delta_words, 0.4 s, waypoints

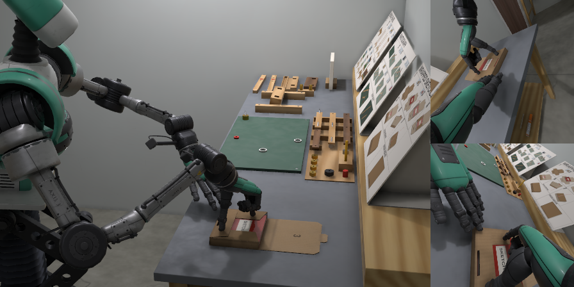R 45 691 1300, 1 100 -1, 72 0 69, 66, tips 16 -11 123, 15 97 126, 6 44 74, -10 40 66, -22 39 60. L -60 723 1458, 3 100 -1, -57 3 82, 32, tips 56 -104 75, 27 -143 97, 4 -159 95, -18 -145 97, -40 -123 85. Base. Camera 724, -1 35 94, 100 2 0

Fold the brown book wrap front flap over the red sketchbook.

R right 3 up 19 near 1 tipaway 0 close 24t499518496i500488492m500500500r500500500l500500500 L down 4 away 1 tipaway 1 tipleft 1 close 4t500500500i500499500m500509511r500500500l500500500 B500500500
